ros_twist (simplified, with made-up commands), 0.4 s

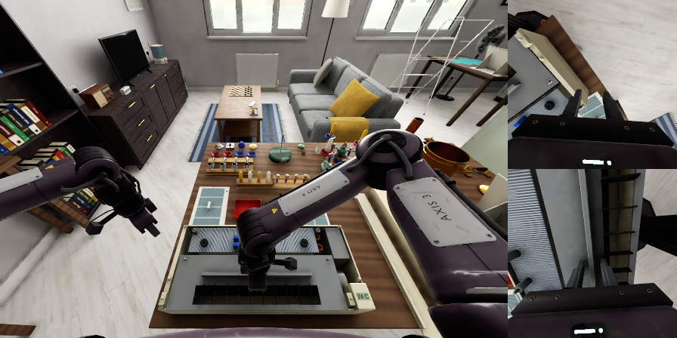R 278 -8 131, 0 0 -100, -100 0 0, 30. L 395 339 212, 0 0 -100, 65 76 0, 40. Base. Head 0 45. Camera 136 2 752, 70 0 -71, 0 -100 0

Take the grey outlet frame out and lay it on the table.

right_twist: {linear: {x: -0.001, y: -0.001, z: 0.000}, angular: {x: 0.00, y: 0.00, z: 0.00}}
right_gripper: {position: 0.000}
left_twist: {linear: {x: 0.000, y: 0.000, z: 0.000}, angular: {x: 0.00, y: 0.00, z: 0.00}}
left_gripper: {position: 0.040}
cmd_vel: {linear: {x: 0.000, y: 0.000}, angular: {z: 0.000}}
head: {pan: 0.00, tilt: 0.00}
